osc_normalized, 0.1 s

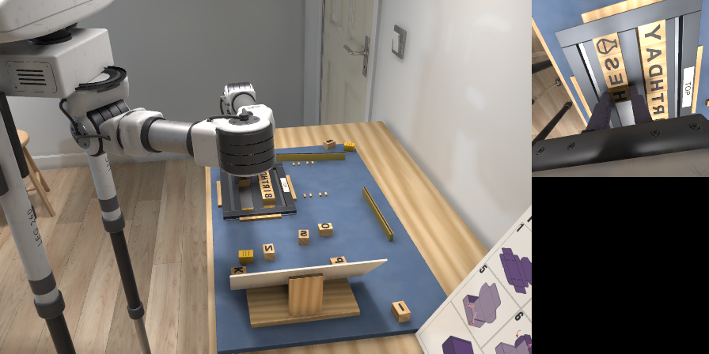R 481 215 46, 0 0 -100, 96 29 0, 29. Base. Camera 744 -839 677, -16 85 -50, 98 18 -3

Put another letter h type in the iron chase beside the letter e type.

[-0.007, 0.001, -0.008, 0.000, 0.000, 0.000, 0.58, 0.000, 0.000, 0.000]
